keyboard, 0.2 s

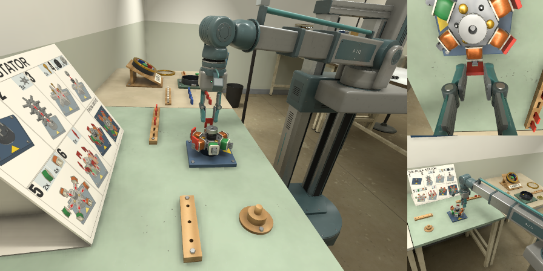R 35 256 608, 0 100 0, -99 0 -13, 23. Camera 1204, 3 47 88, 100 -7 0

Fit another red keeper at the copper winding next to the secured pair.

> f4 x23
